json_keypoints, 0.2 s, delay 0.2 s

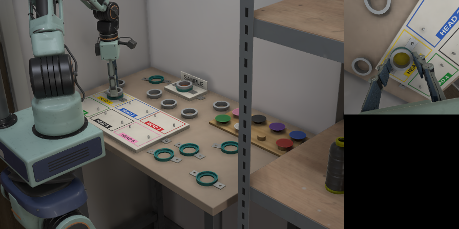R 409 323 52, 0 0 -100, -61 -79 0, 56. Base. Camera -537 -1224 876, 54 70 -47, 77 -63 -5
{"arm": {"points": [408.4, 323.1, 171.7, 432.0, 352.9, 51.8, 385.6, 293.1, 51.7]}, "base": [0.0, 0.0, 0.000]}

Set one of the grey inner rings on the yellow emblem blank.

{"arm": {"points": [408.4, 323.2, 169.2, 436.7, 359.0, 49.3, 381.2, 287.3, 49.1]}}
